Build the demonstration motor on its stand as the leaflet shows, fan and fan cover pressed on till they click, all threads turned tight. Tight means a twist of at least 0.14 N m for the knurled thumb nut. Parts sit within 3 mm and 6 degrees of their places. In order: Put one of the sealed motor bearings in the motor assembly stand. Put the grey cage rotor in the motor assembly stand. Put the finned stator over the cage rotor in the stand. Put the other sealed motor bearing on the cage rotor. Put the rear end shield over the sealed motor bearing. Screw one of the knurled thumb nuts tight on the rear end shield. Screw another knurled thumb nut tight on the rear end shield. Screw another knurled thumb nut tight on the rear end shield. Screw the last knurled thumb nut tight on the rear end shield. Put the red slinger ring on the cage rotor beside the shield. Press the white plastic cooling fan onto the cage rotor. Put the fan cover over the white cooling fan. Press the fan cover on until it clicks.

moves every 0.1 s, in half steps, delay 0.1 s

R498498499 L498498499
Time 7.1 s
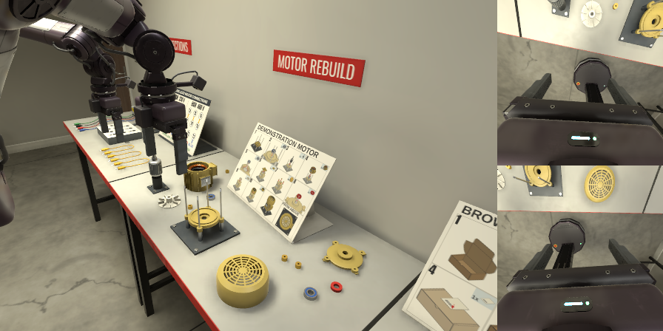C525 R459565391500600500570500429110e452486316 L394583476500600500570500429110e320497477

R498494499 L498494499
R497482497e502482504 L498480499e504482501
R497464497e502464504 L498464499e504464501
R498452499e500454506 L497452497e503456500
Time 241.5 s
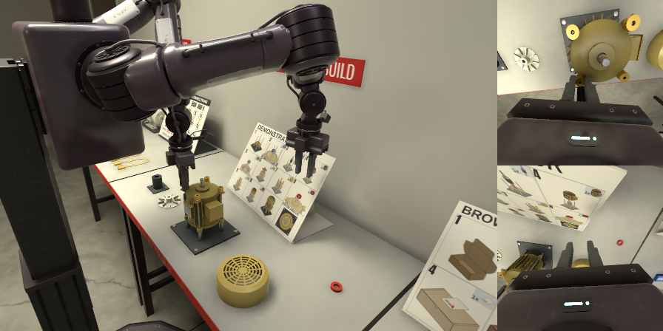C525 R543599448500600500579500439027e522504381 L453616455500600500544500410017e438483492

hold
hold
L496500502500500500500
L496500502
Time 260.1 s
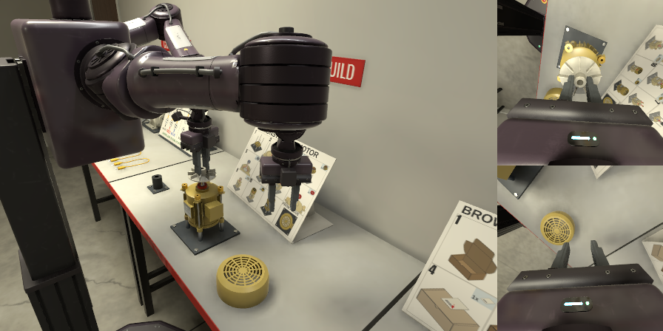C525 R522600403500600500600500508041e509513333 L467600454499600500561500580022e435499512

hold
hold
hold
L494508501498498499500
L494518501
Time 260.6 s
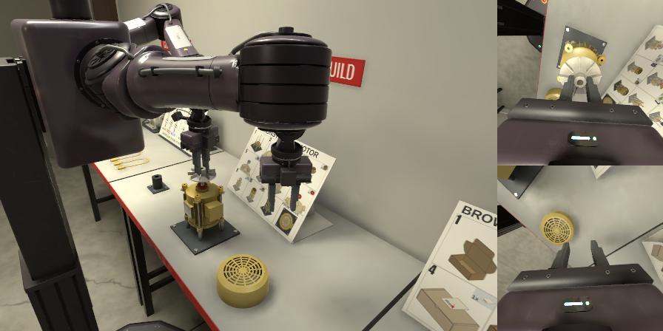C525 R522600403500600500600500508041e509513333 L467601454500600500560500580022e435499512

L494526501
L497526500
L497522500
L497516500
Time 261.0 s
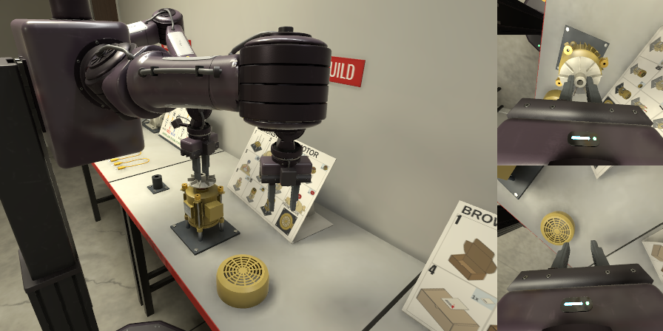C525 R522600403500600500600500508041e509513333 L467607454500600499560501580022e436503512

hold
hold
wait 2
L497510500
L496516499
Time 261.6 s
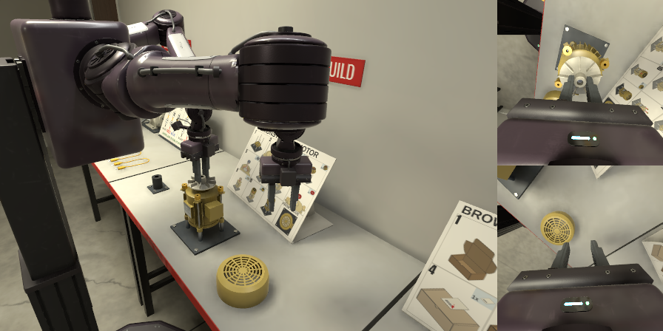C525 R522600403500600500600500508041e509512333 L467608454500600500560500580022e436504512

L496522499
L497528500
hold
hold
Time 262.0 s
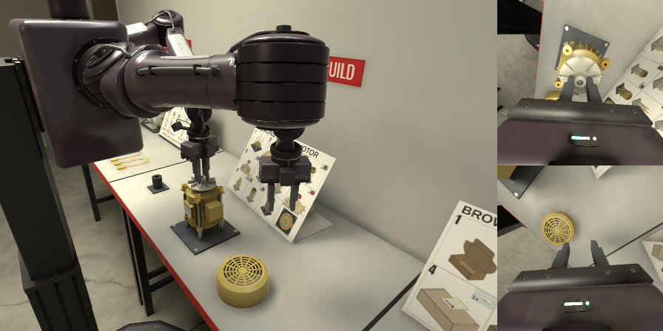C525 R522600402500600501600500508041e509512333 L467608454500600500560500580023e437504512

L496518502
L494510501
L494502501
L494494501
